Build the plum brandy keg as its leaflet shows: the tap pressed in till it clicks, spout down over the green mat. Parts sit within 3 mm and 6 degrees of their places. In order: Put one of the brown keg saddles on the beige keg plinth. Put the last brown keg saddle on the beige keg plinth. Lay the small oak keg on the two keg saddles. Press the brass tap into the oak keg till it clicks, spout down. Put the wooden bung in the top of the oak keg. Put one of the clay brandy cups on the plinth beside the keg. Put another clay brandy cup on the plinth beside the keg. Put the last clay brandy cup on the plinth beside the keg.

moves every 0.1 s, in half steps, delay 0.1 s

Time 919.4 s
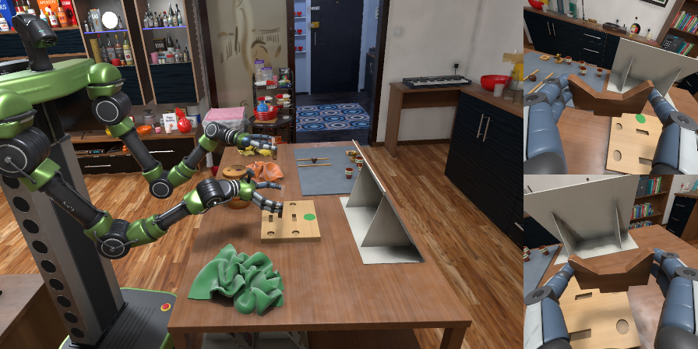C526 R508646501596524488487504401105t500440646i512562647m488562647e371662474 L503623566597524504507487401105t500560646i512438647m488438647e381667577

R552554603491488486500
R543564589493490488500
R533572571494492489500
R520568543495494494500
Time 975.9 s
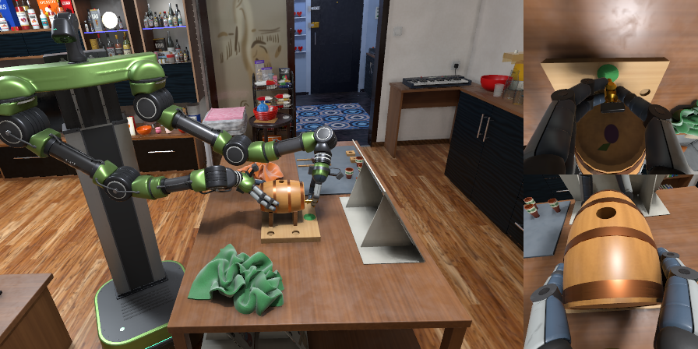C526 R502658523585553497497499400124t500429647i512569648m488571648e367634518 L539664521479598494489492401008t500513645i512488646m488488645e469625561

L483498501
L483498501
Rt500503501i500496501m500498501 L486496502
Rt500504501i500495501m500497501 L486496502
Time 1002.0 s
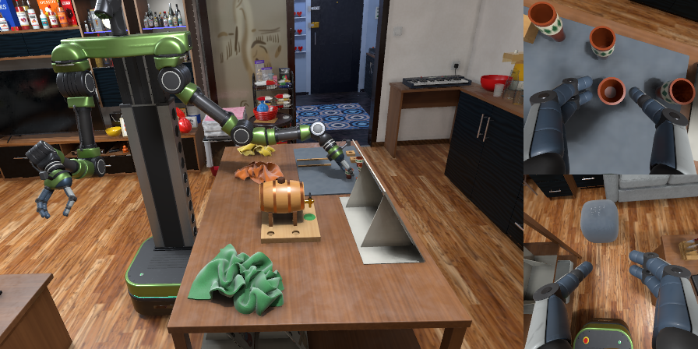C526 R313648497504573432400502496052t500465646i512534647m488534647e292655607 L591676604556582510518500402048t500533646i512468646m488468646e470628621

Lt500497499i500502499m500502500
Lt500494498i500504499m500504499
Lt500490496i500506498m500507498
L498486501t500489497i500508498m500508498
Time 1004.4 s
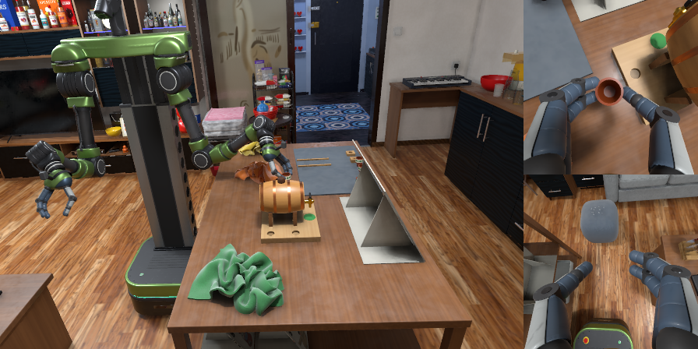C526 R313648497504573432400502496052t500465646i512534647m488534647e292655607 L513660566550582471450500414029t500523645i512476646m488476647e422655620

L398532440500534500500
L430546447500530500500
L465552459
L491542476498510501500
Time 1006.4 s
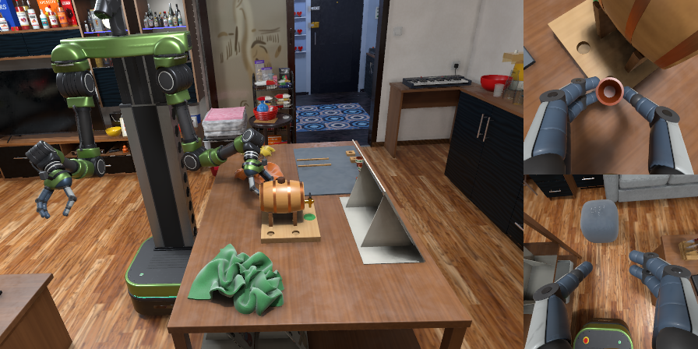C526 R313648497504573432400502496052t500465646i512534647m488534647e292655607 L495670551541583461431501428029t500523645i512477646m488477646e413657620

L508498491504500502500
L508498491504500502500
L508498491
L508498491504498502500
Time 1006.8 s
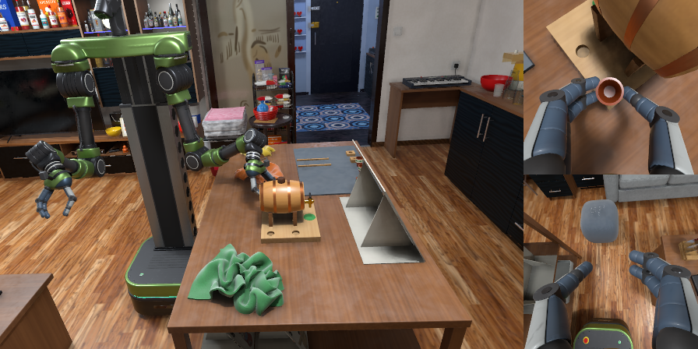C526 R313648497504573432400502496052t500465646i512534647m488534647e292655607 L497670549540584464431502428029t500523645i512477646m488477646e416656619

L506500492
L505504496
L502508499
L500510500
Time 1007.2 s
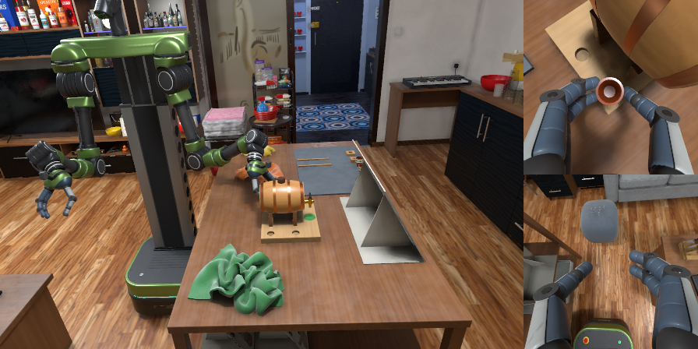C526 R313648497504573432400502496052t500465646i512534647m488534647e292655607 L498671547539585465431502427029t500523645i512477646m488477646e418656617

L498512501
L498512501
L497512503
L498512501
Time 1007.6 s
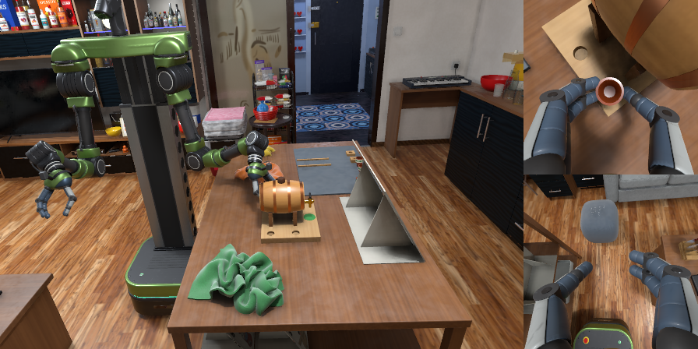C526 R313648497504573432400502496052t500465646i512534647m488534647e292655607 L498673547539585465431502427029t500523645i512477646m488477646e418656618

L498510501
hold
hold
hold
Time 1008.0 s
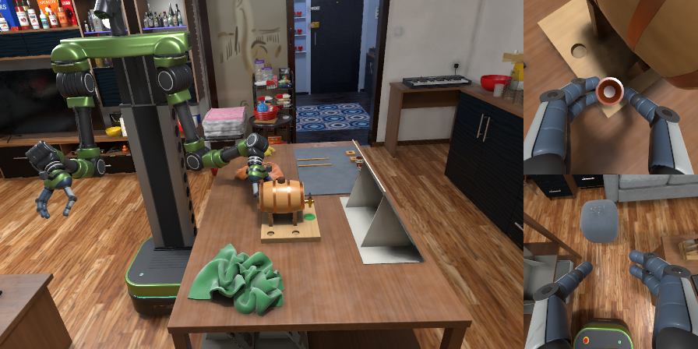C526 R313648497504573432400502496052t500465646i512534647m488534647e292655607 L498675547539585465431502427029t500523645i512477646m488477646e417656618

Lt500495498i500504499m500505498
Lt500499500i500501500m500501500
Lt500501500i500499500m500499500
Lt500503500i500497500m500497500
Lt500504500i500496500m500496500
Lt500508500i500493500m500493500
Lt500509500i500492500m500493500
Lm500494500
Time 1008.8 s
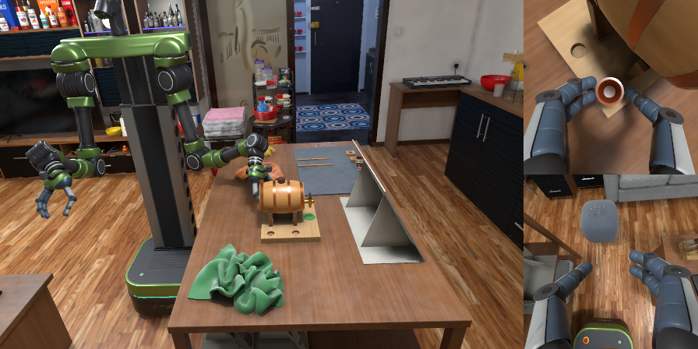C526 R313648497504573432400502496052t500465646i512534647m488534647e292655607 L498675547539585465431502427042t500530645i512471646m488471646e417656618

hold
hold
L498490504
L497476505
L495454509
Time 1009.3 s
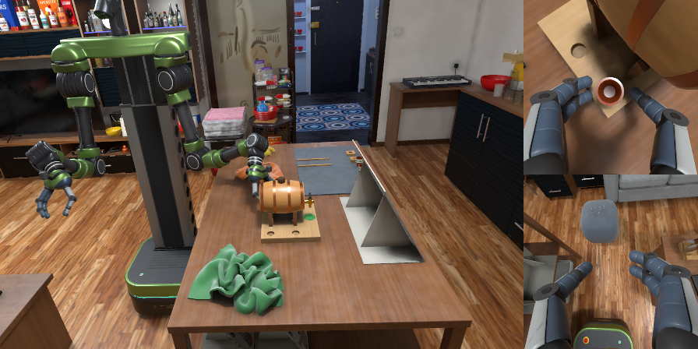C526 R313648497504573432400502496052t500465646i512534647m488534647e292655607 L498675547539585465431502427052t500535645i512466646m488466646e417656618

L497432518499496498500
L513426534500488497500
L545438554498476494500
L577458564498468494500
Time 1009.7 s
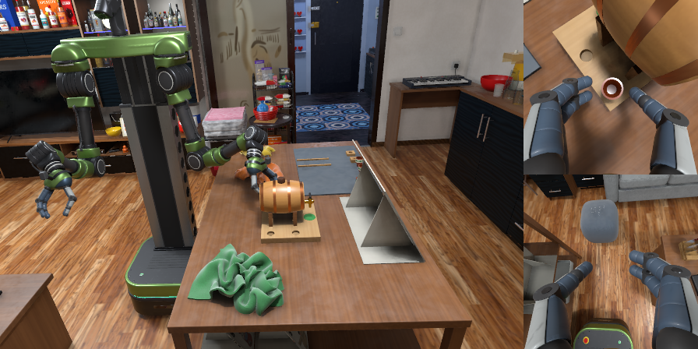C526 R313648497504573432400502496052t500465646i512534647m488534647e292655607 L498665549541585466433503426052t500535645i512466646m488466646e419656617

L602476560496466493500
L618484550496466493500
L624490543498466491500
L627490537498466491500
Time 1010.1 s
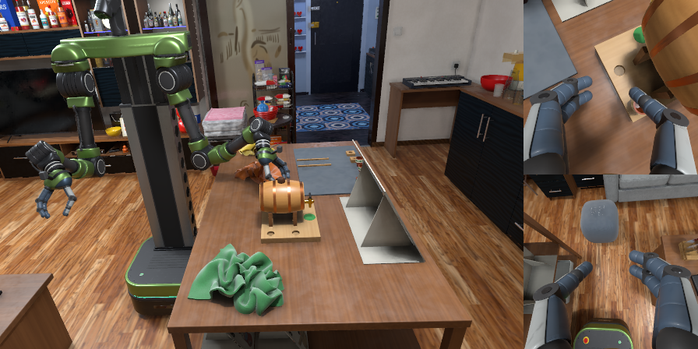C526 R313648497504573432400502496052t500465646i512534647m488534647e292655607 L514660559550583473448503415052t500535645i512466646m488466646e425654617

L628490534496466493500
L626490533496468493500
L626492533496468493500
L625494531498468491500
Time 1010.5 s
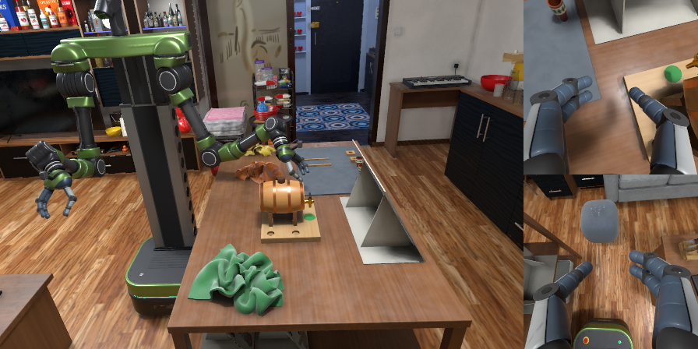C526 R313648497504573432400502496052t500465646i512534647m488534647e292655607 L536659565557580482466503406052t500535645i512466646m488466646e436651615

L628494532498468491500
L626494530498468491500
L628494532496468493500
L626498530496466493500
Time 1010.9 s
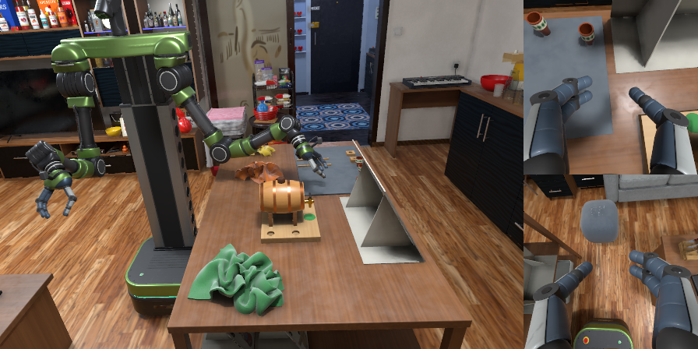C526 R313648497504573432400502496052t500465646i512534647m488534647e292655607 L558658571562578492484503401052t500535645i512466646m488466646e448645614

L628502532496466493500
L622510528498466491500
L611522524498466491500
L589532519498472491500
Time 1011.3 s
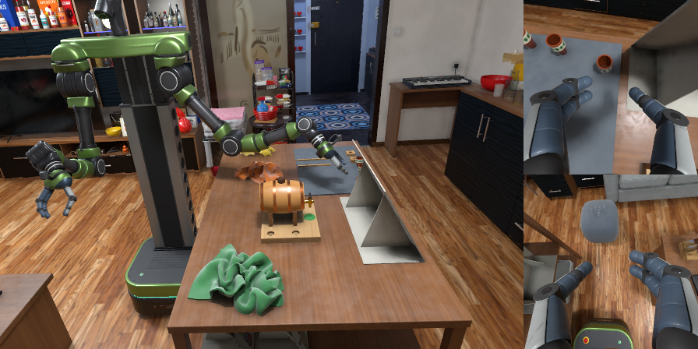C526 R313648497504573432400502496052t500465646i512534647m488534647e292655607 L581659576565576504504502400052t500535645i512466646m488466646e461635612

L560536513498482494500
L532532507499490496500
L514524504
L504512502
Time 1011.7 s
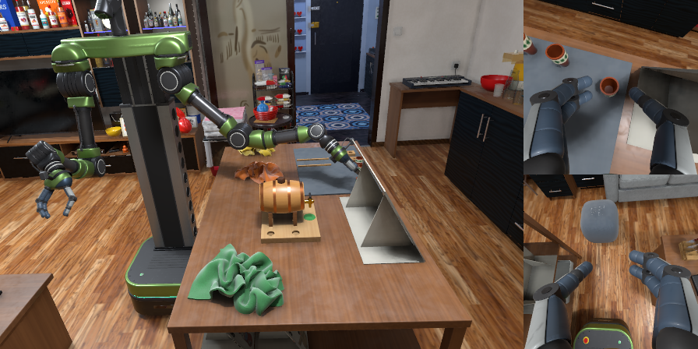C526 R313648497504573432400502496052t500465646i512534647m488534647e292655607 L593664579567574512517500401052t500535645i512466646m488466646e469628610

hold
hold
hold
L501510504
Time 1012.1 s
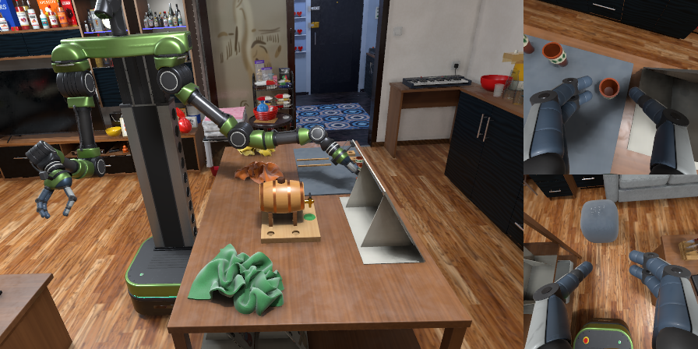C526 R313648497504573432400502496052t500465646i512534647m488534647e292655607 L594666579567573512518500402052t500535645i512466646m488466646e469628610

L505522506
L509536508
L512542508
L511538507
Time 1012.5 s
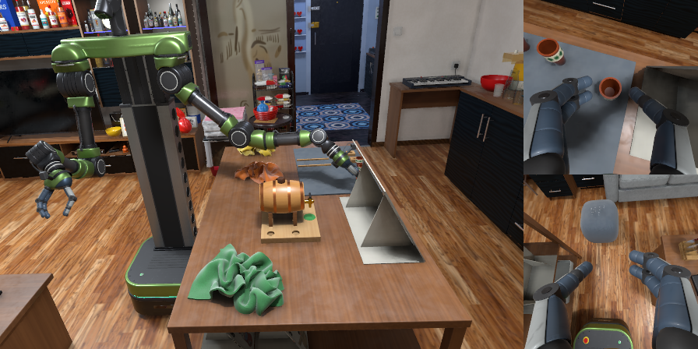C526 R313648497504573432400502496052t500465646i512534647m488534647e292655607 L595671580567573512518500402052t500535645i512466646m488466646e470627610

L508526504
L504516502
L503508503
L501504502
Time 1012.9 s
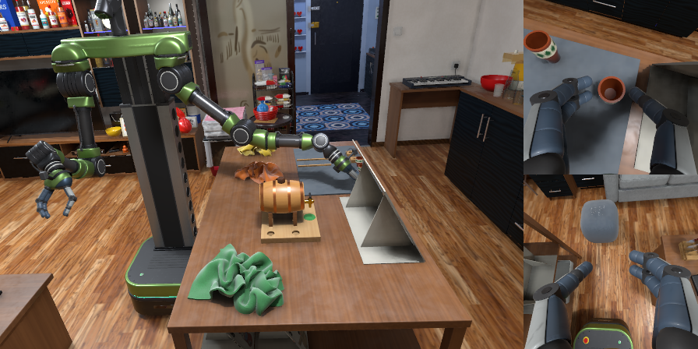C526 R313648497504573432400502496052t500465646i512534647m488534647e292655607 L597676580567573512518500402052t500535645i512466646m488466646e473624610

hold
L498498501
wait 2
Lt500492500i500508500m500508500
Lt500488500i500512500m500512500
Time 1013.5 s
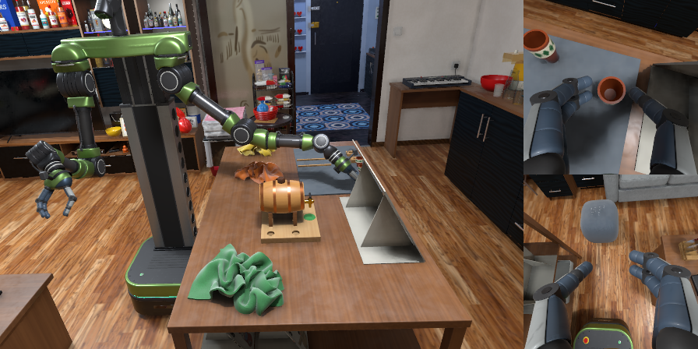C526 R313648497504573432400502496052t500465646i512534647m488534647e292655607 L597676580567573512518500402051t500535645i512466646m488466646e473623610

Lt500488500i500512500m500511500
Lt500498500i500502500m500501500
Lt500495498i500503499m500503499
Lt500491497i500506498m500507498
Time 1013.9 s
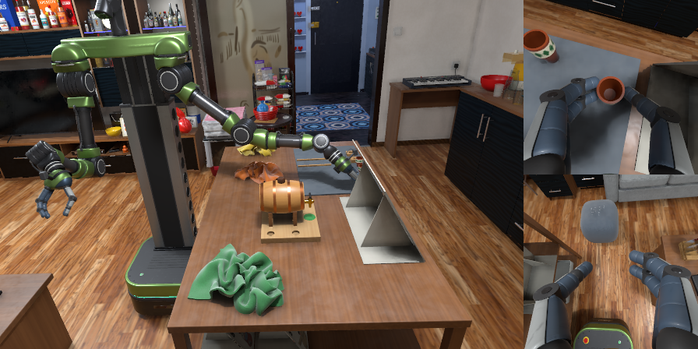C526 R313648497504573432400502496052t500465646i512534647m488534647e292655607 L597676580567573512518500402033t500526646i512476647m488475646e473623610

L497488503t500490497i500508498m500508498
L497472503i500508498m500508498
L492450499498502501500m500509498
L479430497498510501500t500491497
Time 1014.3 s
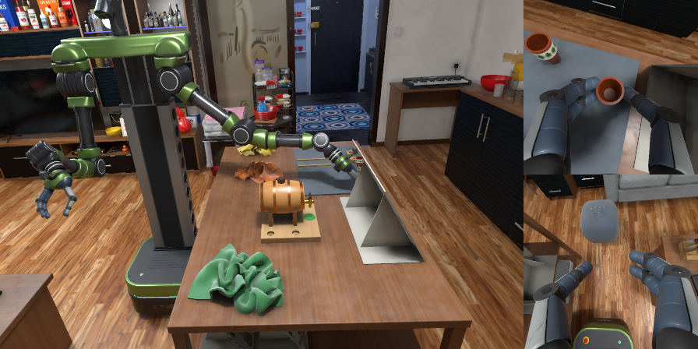C526 R313648497504573432400502496052t500465646i512534647m488534647e292655607 L597674580567573512518500402030t500523645i512477646m488476646e473624610

L453426490498520501500m500508498
L421440483500530500500
L395458473500536500500
L379474468500538500500
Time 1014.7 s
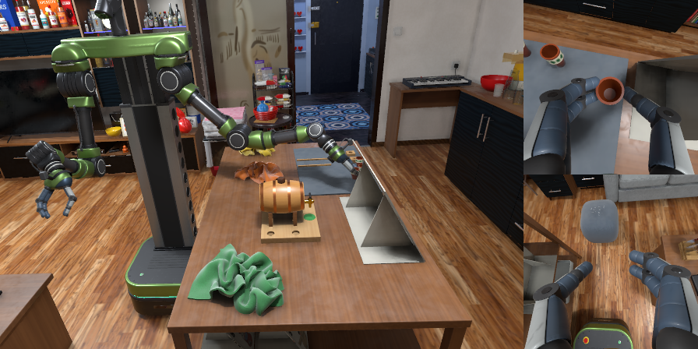C526 R313648497504573432400502496052t500465646i512534647m488534647e292655607 L589663578568573504506500400030t500523644i512477646m488476646e468630612

L375484466500538500500
L372492466500538500500
L372494466498536501500
L371496467500536503500
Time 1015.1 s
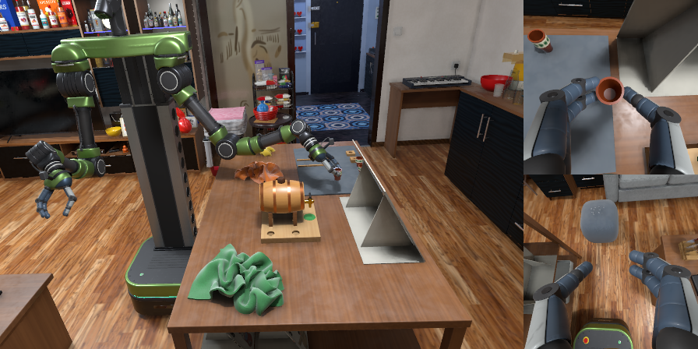C526 R313648497504573432400502496052t500465646i512534647m488534647e292655607 L568661571567573489484500401030t500523644i512477646m488476646e454641614

L374496467500536503500
L374496467500536500500
L372498466500536500500
L371500467500536500500
